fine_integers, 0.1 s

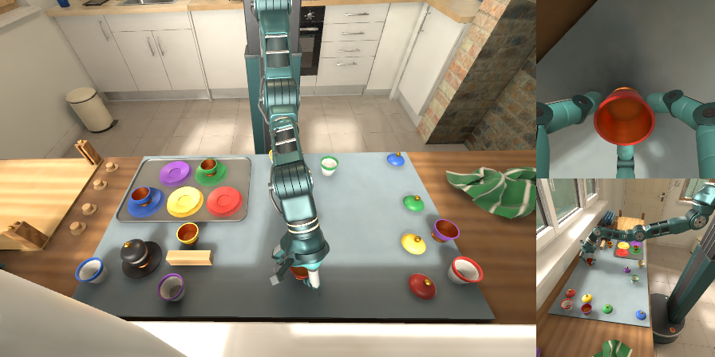R 728 55 61, 0 0 -100, -94 -34 0, 48, tips 0 -34 152, 27 16 151, -28 16 151. Base. Camera 947 -1 628, -66 -3 -75, -1 100 -4
72760,5520,6065,-25723,17996,38,4804,0,-3376,15180,2723,1572,15118,-2752,1589,15137,0,0,0

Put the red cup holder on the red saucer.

71013,3732,7756,-25478,18354,48,3346,0,-2520,14953,1795,1029,14776,-1689,1010,14803,-4,0,-4
